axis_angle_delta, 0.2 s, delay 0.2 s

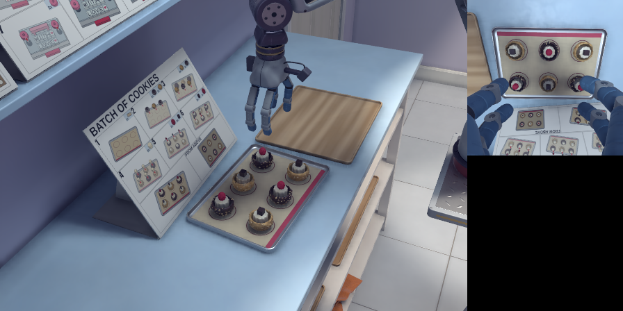R 750 324 1092, 1 0 -100, 2 100 0, 85, tips 18 -51 147, 18 50 147, -18 50 147, -18 -50 147. Camera 328 1240 1743, 39 -69 -60, -88 -46 -5

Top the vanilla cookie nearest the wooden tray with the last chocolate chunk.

position: 0.2 0.9 0.8; rotation: 0.56 0.09 0.82 0.2; gripper: 10.0; thumb: 0.0 -0.6 0.0; index: 0.0 0.8 0.0; middle: 0.0 0.7 0.0; ring: 0.0 -0.8 0.0
